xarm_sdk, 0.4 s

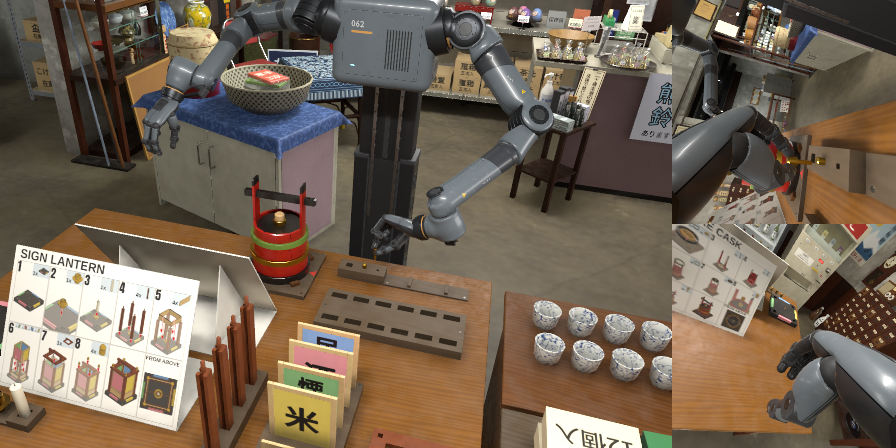R 364 -558 277, 0 0 -100, 94 -34 0, 38, tips 17 19 123, 26 74 125, 6 74 124, -13 40 67. L 408 90 106, 28 -59 -76, 67 69 -28, 0, tips 16 -34 123, 25 -58 125, 6 -44 68, -13 -42 61. Base. Camera 1661 328 938, -82 -23 -51, -29 96 4
right.set_servo_cartesian([364.1, -558.1, 276.7, -179.9, 0.1, 70.2])
right.set_gripper_position(339)
right.move_thumb(16.7, 19.2, 123.1)
right.move_index(26.0, 73.7, 124.7)
right.move_middle(5.6, 74.3, 124.3)
right.move_ring(-13.1, 40.2, 66.8)
left.set_servo_cartesian([407.5, 90.4, 106.4, -159.4, 36.2, 148.2])
left.set_gripper_position(0)
left.move_thumb(16.4, -34.5, 122.9)
left.move_index(24.5, -58.3, 124.5)
left.move_middle(5.6, -43.7, 68.1)
left.move_ring(-13.3, -41.5, 61.0)
base.move(0.0, 0.0, 0.0)

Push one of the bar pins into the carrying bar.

right.set_servo_cartesian([364.2, -558.5, 276.4, -179.9, 0.1, 70.2])
right.set_gripper_position(342)
right.move_index(26.0, 73.0, 124.9)
right.move_middle(5.6, 74.2, 124.4)
right.move_ring(-13.2, 39.8, 66.2)
left.set_servo_cartesian([425.1, 35.7, 207.3, -159.1, 36.3, 141.5])
left.set_gripper_position(2)
left.move_thumb(16.5, -37.5, 121.9)
left.move_index(24.5, -54.8, 123.4)
left.move_middle(5.6, -43.7, 69.2)
left.move_ring(-13.2, -41.6, 61.0)
